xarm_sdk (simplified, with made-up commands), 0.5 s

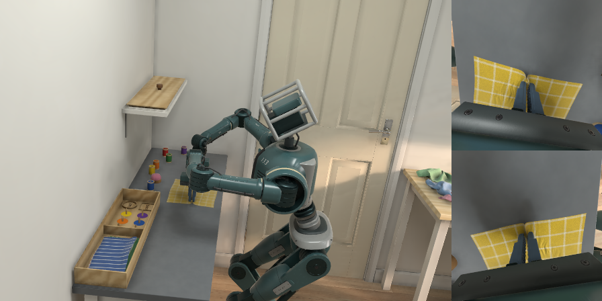R 418 -267 794, 0 0 -100, -100 0 0, 7. L 418 -76 795, 1 0 -100, 100 0 1, 5. Base. Camera 249 1733 1752, 2 -93 -36, -99 -5 9
right.set_servo_cartesian([418.1, -266.8, 793.9, -179.9, 0.1, -90.1])
right.set_gripper_position(50)
left.set_servo_cartesian([418.3, -76.3, 794.6, 179.7, 0.0, 90.1])
left.set_gripper_position(39)
base.move(0.0, 0.0, 0.0)

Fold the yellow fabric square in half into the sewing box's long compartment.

right.set_servo_cartesian([418.4, -266.5, 831.0, -179.8, 0.1, -90.1])
right.set_gripper_position(15)
left.set_servo_cartesian([418.3, -76.3, 832.7, 179.3, -0.3, 90.0])
left.set_gripper_position(5)
base.move(-0.1, 0.0, 0.0)
